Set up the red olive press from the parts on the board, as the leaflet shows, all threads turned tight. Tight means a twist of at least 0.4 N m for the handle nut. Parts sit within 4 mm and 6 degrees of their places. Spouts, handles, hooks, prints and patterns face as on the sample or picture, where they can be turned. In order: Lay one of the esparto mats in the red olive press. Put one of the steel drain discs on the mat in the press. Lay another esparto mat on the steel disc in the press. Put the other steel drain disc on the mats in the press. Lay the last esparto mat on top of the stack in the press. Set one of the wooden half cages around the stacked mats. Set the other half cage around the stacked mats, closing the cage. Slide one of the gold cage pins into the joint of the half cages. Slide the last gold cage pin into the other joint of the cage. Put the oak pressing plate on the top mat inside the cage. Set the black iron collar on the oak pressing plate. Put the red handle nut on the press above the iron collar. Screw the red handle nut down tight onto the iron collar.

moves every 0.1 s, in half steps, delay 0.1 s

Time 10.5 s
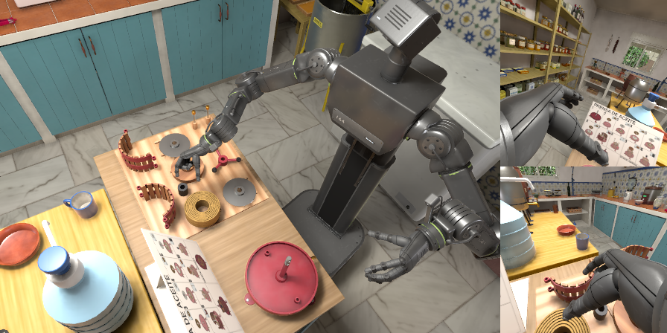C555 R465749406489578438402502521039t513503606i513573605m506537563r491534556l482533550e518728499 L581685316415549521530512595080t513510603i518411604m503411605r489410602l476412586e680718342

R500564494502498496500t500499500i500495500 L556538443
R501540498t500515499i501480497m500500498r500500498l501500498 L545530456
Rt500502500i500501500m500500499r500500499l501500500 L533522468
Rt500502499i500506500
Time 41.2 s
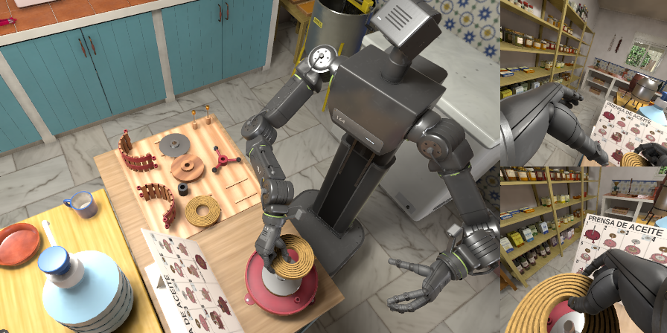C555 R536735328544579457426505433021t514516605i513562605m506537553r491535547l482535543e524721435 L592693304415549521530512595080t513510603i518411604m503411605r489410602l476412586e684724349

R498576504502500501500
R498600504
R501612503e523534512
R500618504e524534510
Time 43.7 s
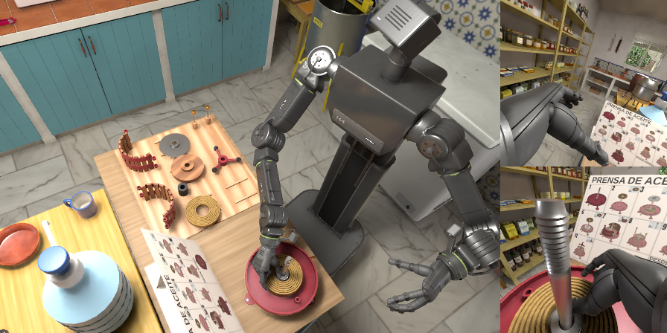C555 R536772328539579454426497432026t514514604i514568606m506537553r491535547l482535543e533734440 L592693304415549521530512595080t513510603i518411604m503411605r489410602l476412586e684724349

R486450518t501493500
R468444541498502499500
R444454572498508499500e451496566
R428470600498516499500t500499500m500500501r500500501l500500501e452506593
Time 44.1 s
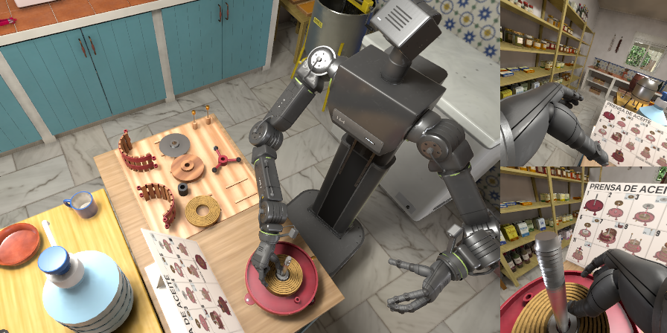C555 R534766330539579454426497433031t513509605i514567606m506537553r491535547l482535543e530734443 L592693304415549521530512595080t513510603i518411604m503411605r489410602l476412586e684724349

R425488618498526499500t499503500i499500500m500499505l501498502e464516611
R424500629498534499500m500498506r500499505l500498504e478524619
R427506634498540499500t499503500m500499506r500499503l500499503e491526620
R428508635498544499500m500500505r500498504e499522621
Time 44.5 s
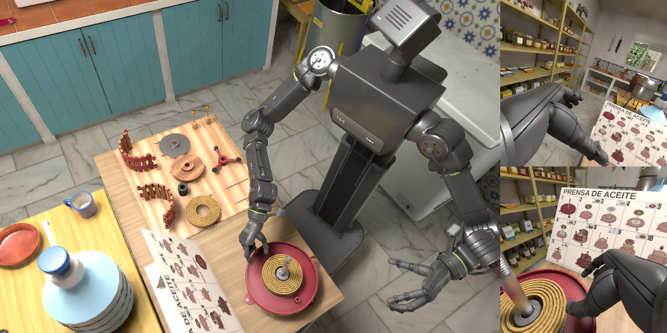C555 R523763347534579448419497442030t513509605i513567606m506536557r491535549l482533545e524736459 L592693305415549521530512595080t513510603i518411604m503411605r489410602l476412586e684724349

R428510637498544499500r500500504l501500501
R426512636498544499500t500501500l501500501
R426512636498544499500r500501503l500500501
R426512636498544499500l500500501e514496608
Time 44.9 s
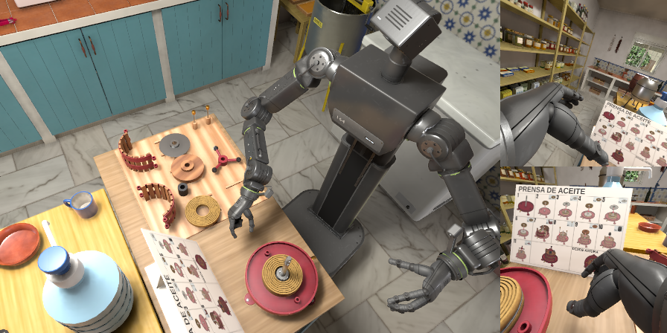C555 R511765367521578441407497463028t513511604i513567606m506536562r492534554l482533547e524739478 L592693304415549521530512595080t513510603i518411604m503411605r489410602l476412586e684724349

R427512634497544501500r500500501l500500501e512488605
R427512634497544501500l500500501e512482600
R428512635497544501500l500500501e514478595
R428510635498544499500l500500501e516474591
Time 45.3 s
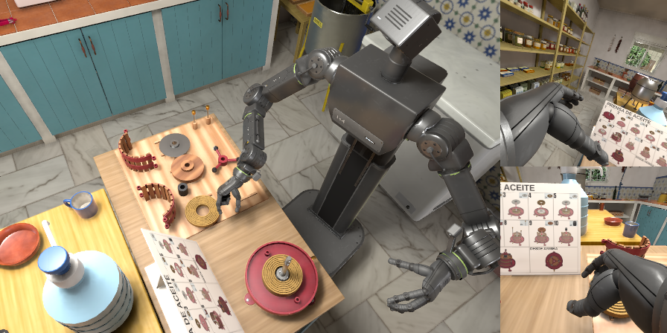C555 R499767388507577437401497485028t513511605i513567606m506536562r492534556l482533549e526738495 L592693305415549521530512595080t513510603i518411604m503411605r489410602l476412586e684724349

R428510635498546499500e517472585
R427510634498546499500l501500501e517468579
R427512634498546499500e515466573
R427512634498544499500e515464567
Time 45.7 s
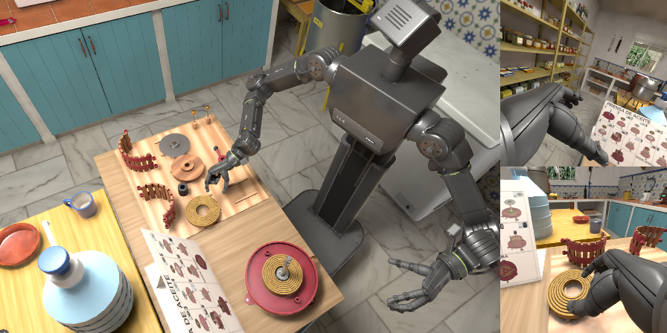C555 R487768409492576436400497510028t513511605i513567606m506536562r492534556l482533550e528733510 L592693305415549521530512595080t513510603i518411604m503411605r489410602l476412586e684724349

R427512634497544501500e513462562
R427512634497544501500e514462556
R427512634498546499500e512464548
R427510632498546499500e511466541
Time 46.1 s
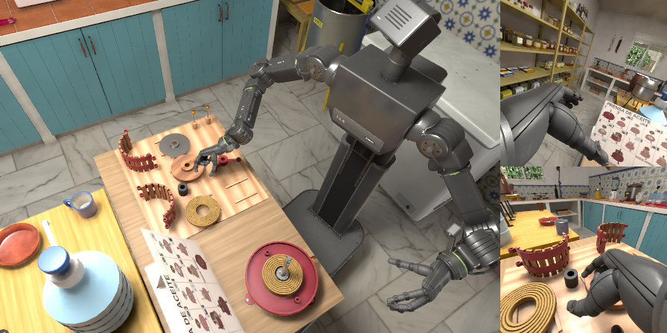C555 R475770430477575438405498533028t513511605i513567606m506536562r492534556l482533550e531727520 L592693305415549521530512595080t513510603i518411604m503411605r489410602l476412586e684724349

R427512632500546500500e509468536
R427512632500546500500e508472532
R427512634500546500500e507476525
R427512632497546501500e507480520
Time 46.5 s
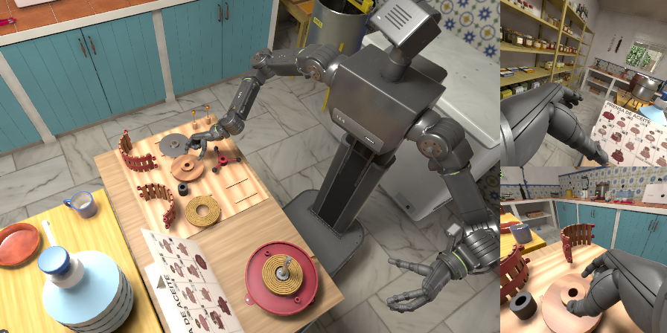C555 R462772451463575445416499554028t513511605i513567606m506536562r492534556l482533550e532721527 L592693305415549521530512595080t513510603i518411604m503411605r489410602l476412586e684724349

R432510626497544501500
R437508615497540501500
R450508594500532500500
R464506571500524500500
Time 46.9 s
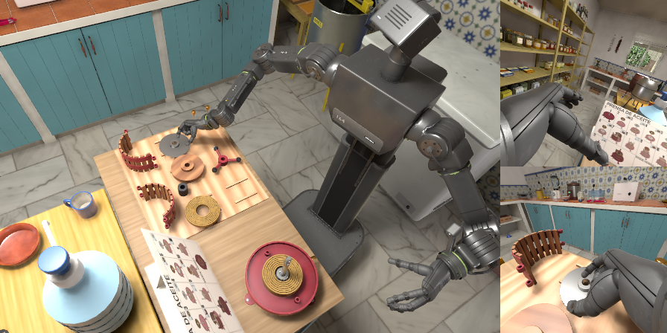C555 R451774470452574453431500572028t513511605i513567606m506536562r492534556l482533550e533718530 L592693305415549521530512595080t513510603i518411604m503411605r489410602l476412586e684724349

R479504545
R490502524500508500500
hold
hold
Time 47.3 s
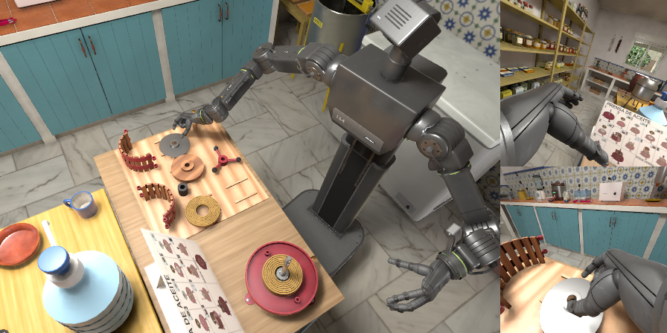C555 R446775479447574458438500579028t513511605i513567606m506536562r492534556l482533550e533718530 L592693305415549521530512595080t513510603i518411604m503411605r489410602l476412586e684724349

hold
hold
R496508498500502500500t500498500i500502500
R490520494
R483536489e493530471
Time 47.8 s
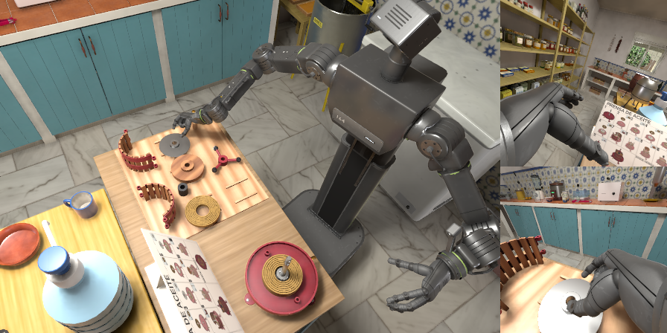C555 R446775480447574459439500579028t513511605i513567606m506536562r492534556l482533550e533719530 L592693305415549520530512595080t513510603i518411604m503411605r489410602l476412586e684724349

R480548485e492538462
R482556486e495542459
R486556488e499540461
R492548492
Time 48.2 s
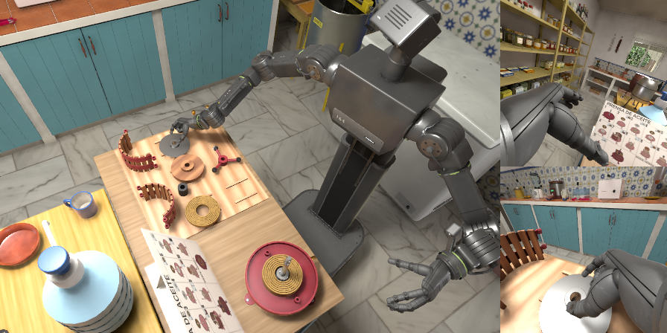C555 R442782478447574459439500580030t513510604i513569606m506536562r492534556l482533550e532724524 L592693305415549520530512595080t513510603i518411604m503411605r489410602l476412586e684724349

R498538495
hold
R500510500
hold
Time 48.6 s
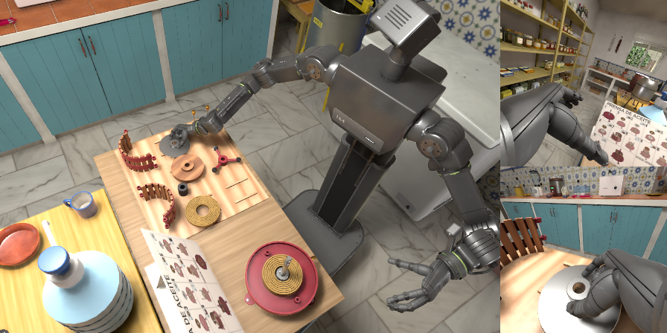C555 R441789476447574459439500579030t513510604i513569606m506536562r492534556l482533550e533729520 L592693305415549520530512595080t513510603i518411604m503411605r489410602l476412586e684724349

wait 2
Rt500503500i500498500
Rt500505500i500496500
hold
Rt500505500i500495500
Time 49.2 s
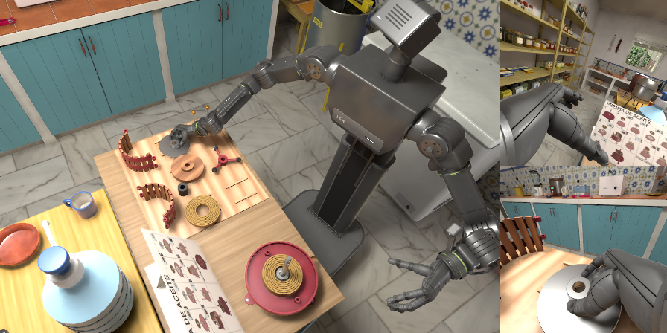C555 R441789477447574459439500579027t513512605i513567606m506536562r492534556l482533550e533729520 L592693305415549521530512595080t513510603i518411604m503411605r489410602l476412586e684724349

Rt499504500i499495500
Rt499499500i499494500
Ri499493500
Ri500492500
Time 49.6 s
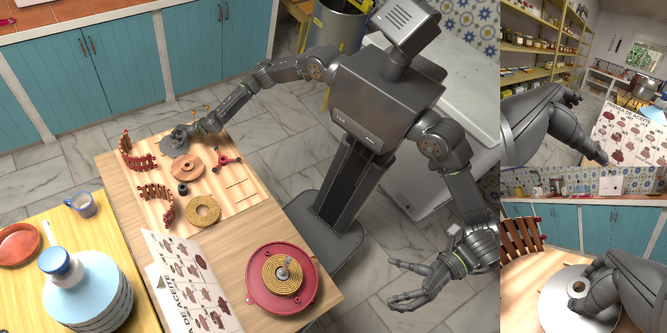C555 R441789476447574459439500579024t513513605i512563606m506536562r492534556l482533550e533729520 L592693305415549521530512595080t513510603i518411604m503411605r489410602l476412586e684724349

Rt500501500i500496499
Rt501519496i502481494m500500499r500500499l500500499
Rt503536488i505468485m500500498r500500497l500500498
Rt505545480i508459477m500500497
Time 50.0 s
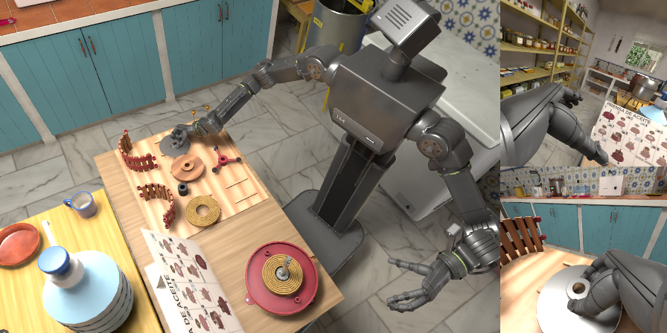C555 R441789477447574459439500579021t513514604i512559605m506536561r492534555l482533549e533729520 L592693305415549521530512595080t513510603i518411604m503411605r489410602l476412586e684724349

R502498501i508460477l501500498
R500482500t505543480i507459476m500500497r500500498l501500498
R500462500t504536486i506463482r500500498
R499426502t503527492i505469488m500500497r500500498l500500498
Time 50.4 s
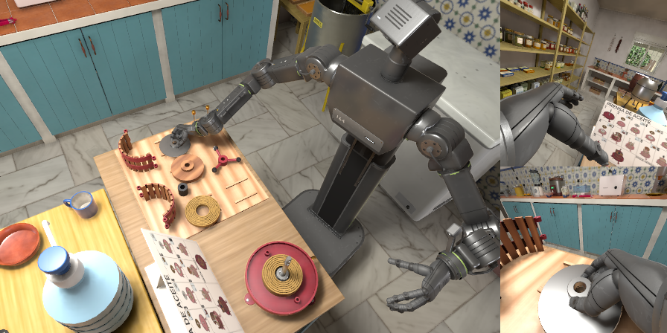C555 R441788476447574459439500579019t512517604i513560605m506536558r492534552l483533547e533729520 L592693305415549521530512595080t513510603i518411604m503411605r489410602l476412586e684724349

R504398500t504530490i506466486r500500498l500500498e481440540
R517380481500494500500t505535487i507463483m500500497r500500498e479428545
R535378458500484500500t506540483i508461479r500500498l500500498e479426541
R553400429500474500500t506544480i509459476r500501498l500501498e485440531
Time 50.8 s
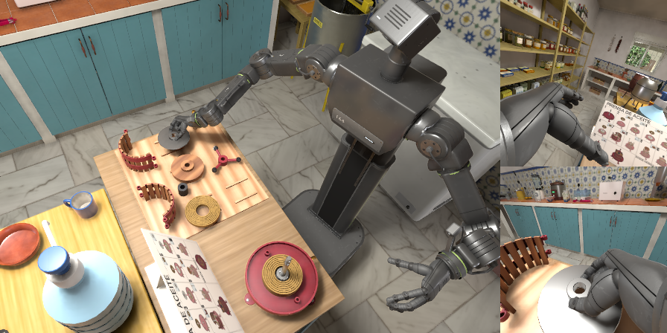C555 R442773475447574459438500579020t512515604i512559605m506536555r492534550l482533545e531721526 L592692305415549520530512595080t513510603i518411604m503411605r489410602l476412586e684724349

R572426406500464500500m500501499e489460517
R582446391500460500500r500501499e491476507
R587456385500456500500t505542480m500501499r500501499l500501500e490490498
R588460383500456500500e489498491
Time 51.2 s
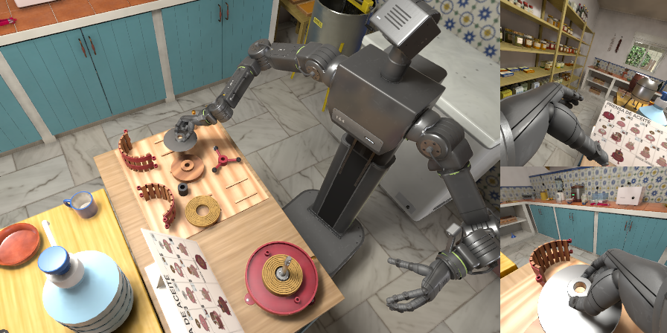C555 R453762461456575450425500566019t513517604i512560605m506537553r492535548l482534543e529714529 L592693305415549520530512595080t513510603i518411604m503411605r489410602l476412586e684724349

R588462383500454500500e488508482
R588462383500456500500e488516478
R589462381498454499500t505540481i509456475r499501499e486524470
R589460381497454501500e487530464
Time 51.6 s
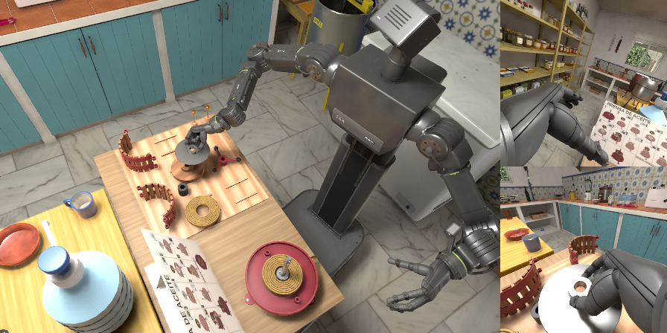C555 R467756442469575442412500547019t512518604i512561605m506537553r492535548l482535543e527715527 L592693305415549520530512595080t513510603i518411604m503411605r489410602l476412586e684724349

R590460379497454501500e484536454
R587460380497456501500e482540445
R587460380498456499500e481542436
R588460378498454499500e481544427
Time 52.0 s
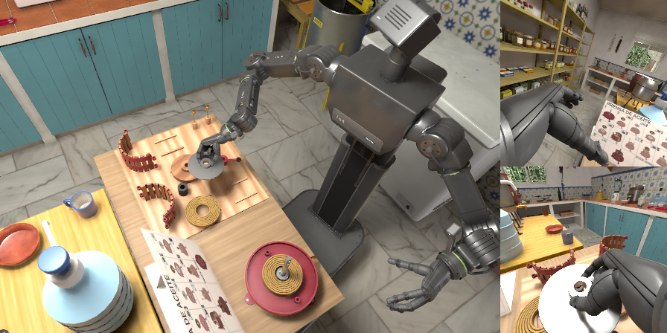C555 R481751423483575435403500525019t512518604i512561605m506537553r491536547l482535543e525720521 L592693305415549520530512595080t513510603i518411604m503411605r489410602l476412586e684724349

R590460379500454500500e480542418
R590460379497454501500e481542412
R588460378497454501500e480538403
R588460378498454499500e480532396
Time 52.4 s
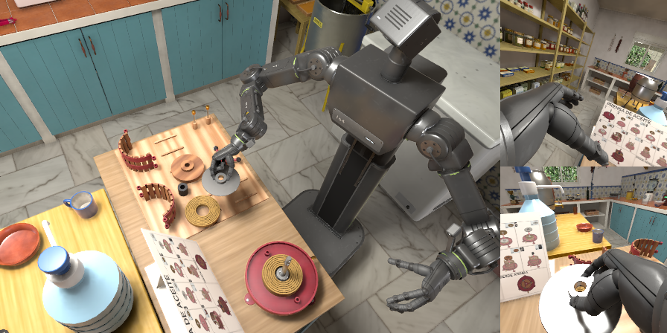C555 R495745403499575433400500501019t512518604i512561605m506537553r491536547l482535543e522727509 L592693305415549520530512595080t513510603i518411604m503411605r489410602l476412586e684724349

R588460378498454499500e481526390
R588458378500454500500e483520385
R590458379497454501500e487512382
R590458379497454501500e490506379
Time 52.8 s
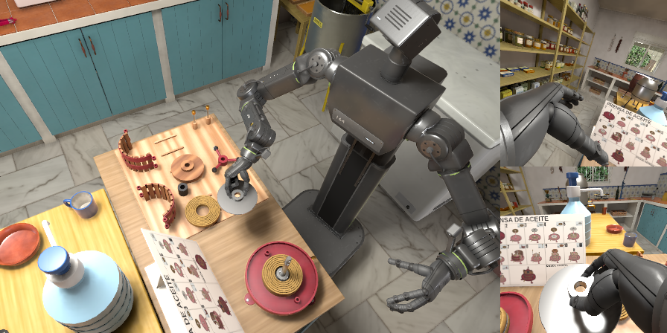C555 R509740384515575435403501477019t512518604i512561605m506537553r491536547l482535543e519732492 L592693305415549520530512595080t513510603i518411604m503411605r489410602l476412586e684724349

R590460379497456501500e493498376
R590466377500458500500e499494374
R590470377500460500500e506490372
R590480377500464500500e516488374
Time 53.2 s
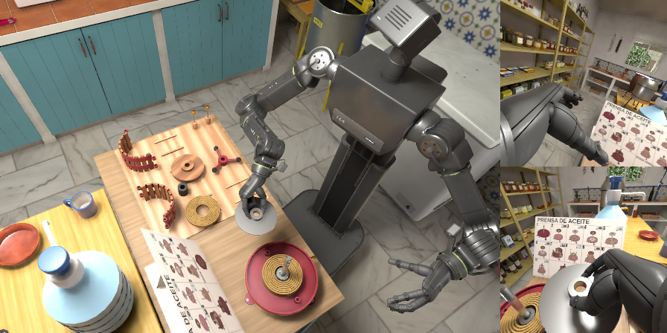C555 R523735365530575441410500455019t512518604i512561605m506537553r491536547l482535543e518733473 L592693304415549520530512595080t513510603i518411604m503411605r489410602l476412586e684724349

R590488377497466501500e525488378
R587496385497472501500e532488388
R578502396497478501500e535486400
R563502418497484501500e522478422
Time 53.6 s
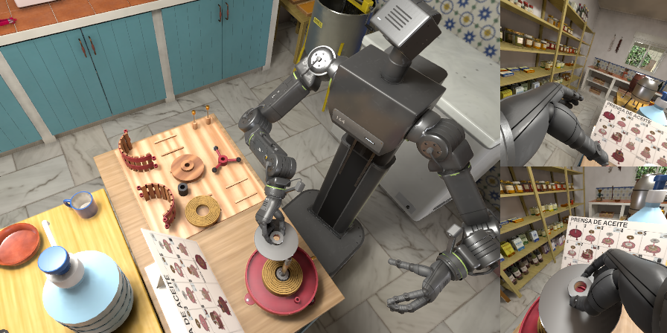C555 R537734346540575447420500440019t512518604i512561605m506537553r491536547l482535543e521732454 L592693304415549520530512595080t513510603i518411604m503411605r489410602l476412586e684724349

R546500441498488499500e508472445
R528500468e499476467
hold
R506496496
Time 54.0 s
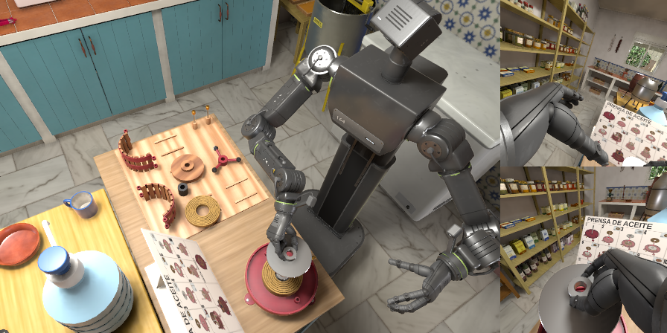C555 R544735336543574449423500436019t512518604i512561605m506537553r491536547l482535543e524728444 L592693304415549521530512595080t513510603i518411604m503411605r489410602l476412586e684724349

hold
hold
hold
Rt507540481
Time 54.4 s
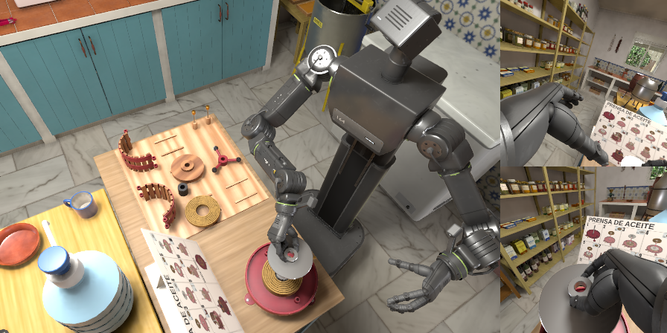C555 R544735336544574449424500435019t512518604i512561605m506537553r491536547l482535543e524728443 L592693304415549521530512595080t513510603i518411604m503411605r489410602l476412586e684724349

hold
R498496506
hold
hold
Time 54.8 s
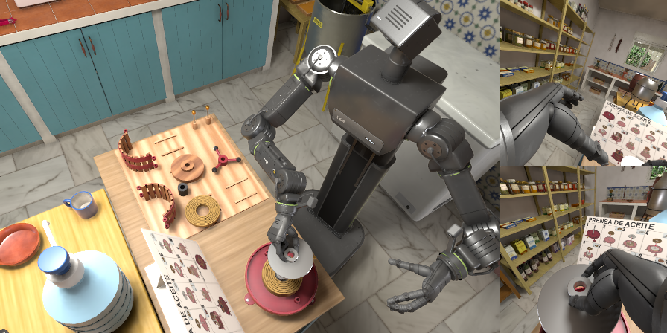C555 R544735336544574449424500435019t513518604i512561605m506537553r491536547l482535543e524727443 L592693304415549521530512595080t513510603i518411604m503411605r489410602l476412586e684724349

R500496504
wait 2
R500504504501500503500
R500512504500500504500
R501518503500500504500
R501524503
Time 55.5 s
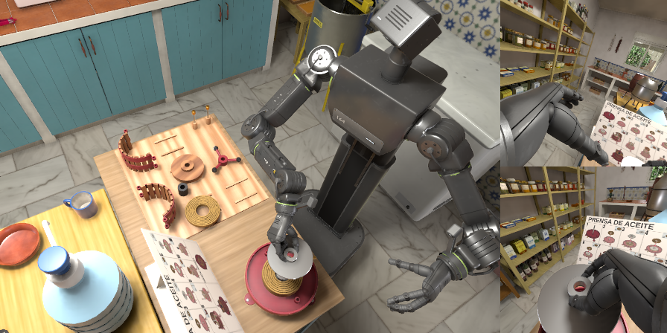C555 R544736336543575449424500435019t513518604i512561605m506537553r491536547l482535543e524728443 L592693304415549521530512595080t513510603i518411604m503411605r489410602l476412586e684724349

R500532504
R500546504
R500566504
R500586504
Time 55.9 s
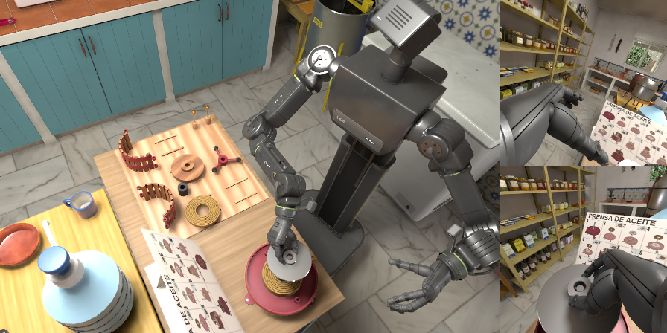C555 R544741336542575449424499435019t514518604i512561605m506537553r491536547l482535543e525730444 L592693304415549521530512595080t513510603i518411604m503411605r489410602l476412586e684724349

R500602504e522530516
R500608504e524530514
R500602504e523526512
R500586504
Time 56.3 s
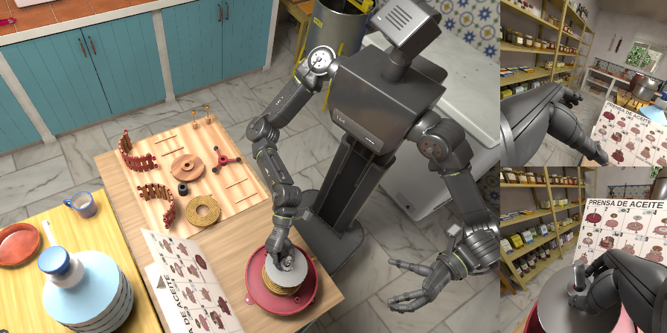C555 R544756336542575449424499435019t514518604i512561605m506537553r491536547l482535543e528735447 L592693304415549521530512595080t513510603i518411604m503411605r489410602l476412586e684724349

R500566504
R500546504t504540481i509456476
R500526504
hold
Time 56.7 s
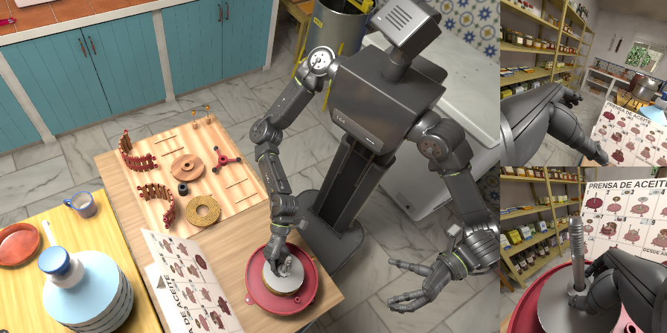C555 R544769336542575449424499435019t514518604i512561605m506537553r491536547l482535543e532738448 L592693304415549521530512595080t513510603i518411604m503411605r489410602l476412586e684724349

hold
hold
hold
R501496503t502532489i506465485
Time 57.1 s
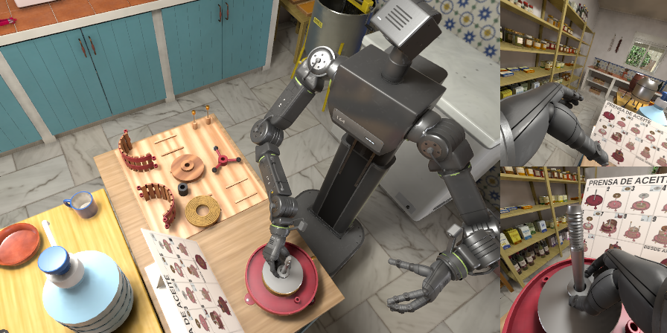C555 R544770336542575449424499435019t513518604i512561605m506537553r491536547l482535543e532739449 L592693304415549521530512595080t513510603i518411604m503411605r489410602l476412586e684724349

Rt501511498i502487498
Rt500499500i500501500
Ri499502500
Rt501499500i500502500
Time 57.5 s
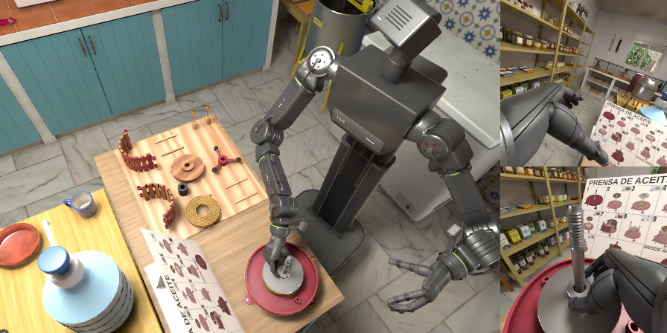C555 R544770336542575449424499435022t512515604i512562606m506537553r491536547l482535543e532739449 L592693304415549521530512595080t513510603i518411604m503411605r489410602l476412586e684724349

Rt501499500i500502500
Rt501495499i500505499m500500501r500499501l500500501
Rt500494500i500506500m500499505r500500503l500499503
R498496504t500497500i501503500m500498506r500499503
R498482506t499500500i501499500m500499506r500499506l501498504
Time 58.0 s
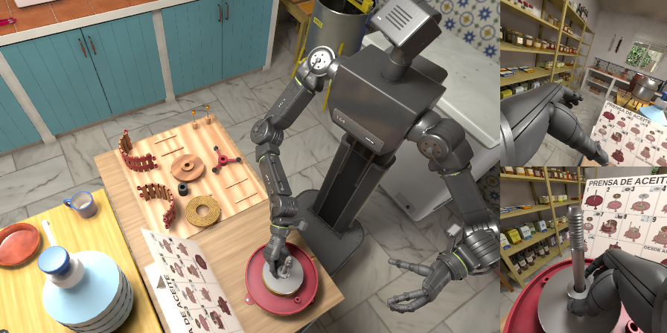C555 R544770336542575449424499435029t513511604i512567605m506537554r491535548l481535544e532739448 L592693304415549521530512595080t513510603i518411604m503411605r489410602l476412586e684724349

R493468512t500502500m500500505l501499503
R473462534l500500502
R449466561500504500500r500500502l500500501
R423480585500516500500l500500501e456496579
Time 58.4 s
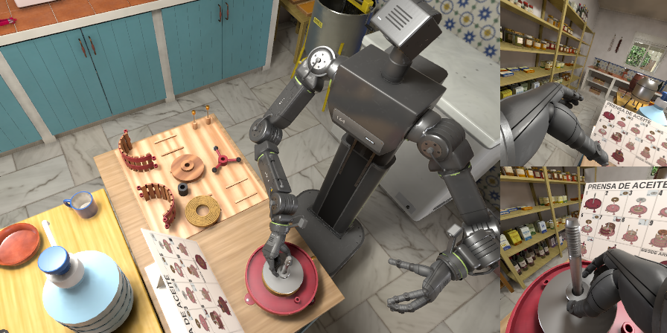C555 R543767337542575449424499435028t513511604i513567605m506536561r491534554l482533548e531738450 L592693304415549521530512595080t513510603i518411604m503411605r489410602l476412586e684724349

R409494599503528499500
R402504604503538497500l501500501
R398510605503546497500
R398514605503550497500
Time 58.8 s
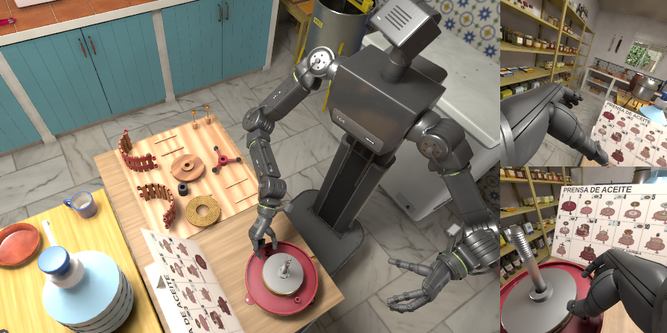C555 R530765351536576445416500445028t513511604i513567605m506536562r491534555l482533549e525738463 L592693305415549521530512595080t513510603i518411604m503411605r489410602l476412586e684724349

R396516604503550499500e501506581
R396516604503552499500e501500576
R394516603503552499500e500498572
R396518604503552499500e502498564
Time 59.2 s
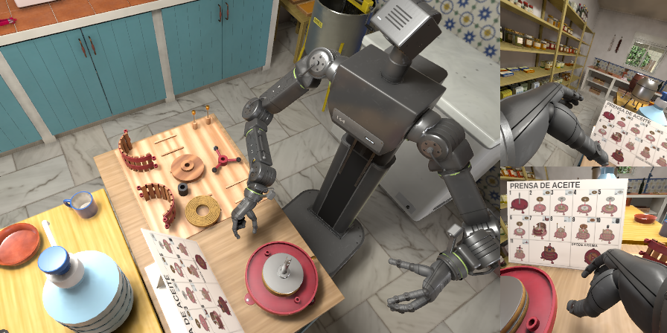C555 R513767367521576439405502469028t513511604i513567605m506536562r491534555l482533550e525739477 L592693304415549521530512595080t513510603i518411604m503411605r489410602l476412586e684724349

R396518604503552497500e503496560
R396518604503552497500e504494554
R397516602503552497500e502492546
R397516602503552499500e503492540
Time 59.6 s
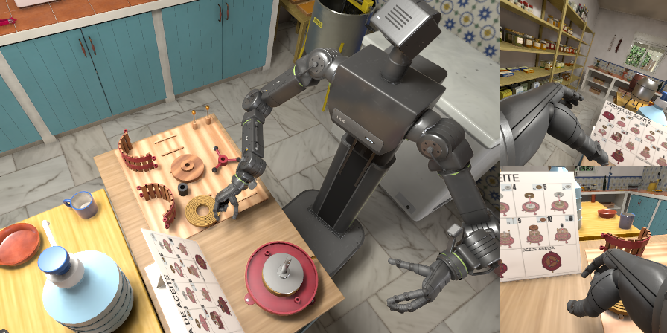C555 R496770383505577436400504497028t513511604i513567605m506536562r491534555l482533550e525739487 L592693305415549521530512595080t513510603i518411604m503411605r489410602l476412586e684724349

R397516600503552499500e501492535
R403518596503548499500
R412514587503544499500
R430512568503534499500
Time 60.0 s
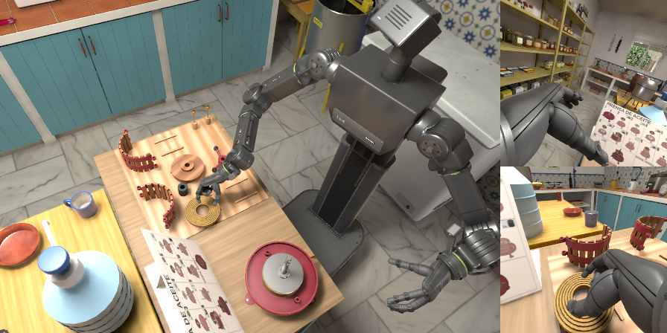C555 R479772398489578438403505524028t513511604i513567605m506536562r491534555l482533550e525737494 L592693305415549521530512595080t513510603i518411604m503411605r489410602l476412586e684724349

R449508550503526499500
R470504531
hold
hold
